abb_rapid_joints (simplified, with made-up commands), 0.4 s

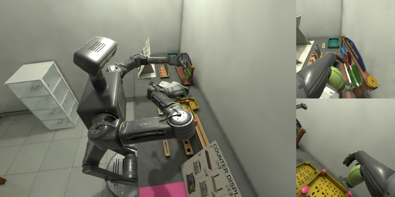R joints 101 10 -103 122 25 -90 106, 454 86 286, 52 14 -84, 81 22 54, 39, tips 15 20 124, 23 74 125, 7 74 125, -10 40 66, -21 39 59. L joints 55 64 -56 77 25 -65 129, 607 577 179, 67 2 -74, 3 -100 0, 47, tips 14 -3 125, 15 -87 125, 6 -44 64, -10 -42 57, -22 -41 52. Torso joints 453. Base. Camera 244 -568 925, 0 72 -69, 99 -8 -8
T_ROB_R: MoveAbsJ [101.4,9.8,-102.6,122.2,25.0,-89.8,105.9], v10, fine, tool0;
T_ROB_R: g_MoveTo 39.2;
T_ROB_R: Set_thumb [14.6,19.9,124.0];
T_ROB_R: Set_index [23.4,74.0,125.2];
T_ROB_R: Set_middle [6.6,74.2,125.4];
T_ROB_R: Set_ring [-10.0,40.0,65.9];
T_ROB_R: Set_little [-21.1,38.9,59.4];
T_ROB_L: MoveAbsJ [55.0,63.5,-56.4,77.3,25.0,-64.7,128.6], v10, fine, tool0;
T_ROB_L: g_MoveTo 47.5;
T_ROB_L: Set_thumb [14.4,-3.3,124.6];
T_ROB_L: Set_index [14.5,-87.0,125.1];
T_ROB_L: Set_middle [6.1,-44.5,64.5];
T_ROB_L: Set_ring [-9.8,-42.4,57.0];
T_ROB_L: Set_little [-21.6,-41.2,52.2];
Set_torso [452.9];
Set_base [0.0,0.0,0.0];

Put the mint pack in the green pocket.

T_ROB_R: g_MoveTo 39.4;
T_ROB_R: Set_thumb [14.7,19.7,124.0];
T_ROB_R: Set_ring [-10.2,39.6,65.3];
T_ROB_R: Set_little [-20.9,39.0,58.6];
T_ROB_L: MoveAbsJ [56.3,61.6,-54.7,70.2,31.5,-59.9,123.4], v80, fine, tool0;
T_ROB_L: g_MoveTo 32.3;
T_ROB_L: Set_thumb [14.1,-10.4,124.3];
T_ROB_L: Set_index [14.9,-79.9,125.2];
T_ROB_L: Set_middle [6.1,-44.6,64.5];
T_ROB_L: Set_ring [-9.9,-42.1,57.2];
T_ROB_L: Set_little [-21.0,-40.7,52.4];
